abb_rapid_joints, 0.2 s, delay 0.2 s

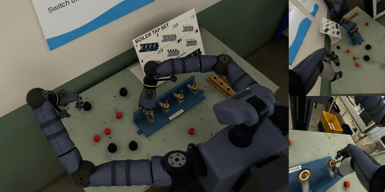R joints 94 -4 -97 65 -46 78 97, 435 146 922, 0 0 -100, -82 57 0, 13, tips 15 27 124, 16 67 126, 7 43 71, -10 41 61, -22 39 57. L joints 75 68 -33 71 104 -110 -53, 480 481 1093, 1 0 -100, -44 90 0, 35, tips 15 -22 124, 24 -72 125, 6 -72 126, -10 -40 66, -21 -39 59. Torso joints 622. Base. Camera -253 512 2139, 53 -25 -81, -43 -90 0
T_ROB_R: MoveAbsJ [94.1,-4.2,-97.4,64.7,-46.3,78.0,97.2], vmax, fine, tool0;
T_ROB_R: g_MoveTo 12.8;
T_ROB_R: Set_thumb [15.3,27.4,124.2];
T_ROB_R: Set_index [15.5,66.9,125.7];
T_ROB_R: Set_middle [6.5,43.5,70.7];
T_ROB_R: Set_ring [-9.9,40.9,61.1];
T_ROB_R: Set_little [-21.6,39.4,56.7];
T_ROB_L: MoveAbsJ [75.0,68.4,-33.0,71.1,104.3,-109.7,-53.3], vmax, fine, tool0;
T_ROB_L: g_MoveTo 34.9;
T_ROB_L: Set_thumb [14.5,-21.9,124.3];
T_ROB_L: Set_index [23.6,-71.5,125.4];
T_ROB_L: Set_middle [6.3,-71.9,125.7];
T_ROB_L: Set_ring [-9.8,-39.9,65.7];
T_ROB_L: Set_little [-21.4,-38.8,59.4];
Set_torso [622.4];
Set_base [0.0,0.0,0.0];

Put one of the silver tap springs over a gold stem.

T_ROB_R: MoveAbsJ [94.4,-3.9,-94.7,65.0,-47.5,80.0,98.9], vmax, fine, tool0;
T_ROB_R: g_MoveTo 13.3;
T_ROB_R: Set_thumb [15.4,27.7,124.3];
T_ROB_R: Set_index [15.4,66.7,125.7];
T_ROB_R: Set_middle [6.5,44.2,73.9];
T_ROB_R: Set_ring [-9.8,40.8,65.1];
T_ROB_R: Set_little [-20.8,39.3,58.9];
T_ROB_L: MoveAbsJ [75.1,68.3,-32.9,71.1,104.3,-109.8,-53.2], vmax, fine, tool0;
T_ROB_L: g_MoveTo 34.5;
T_ROB_L: Set_thumb [14.7,-21.6,124.3];
T_ROB_L: Set_index [23.6,-71.9,125.4];
T_ROB_L: Set_ring [-9.9,-39.8,65.1];
T_ROB_L: Set_little [-21.2,-38.9,59.5];
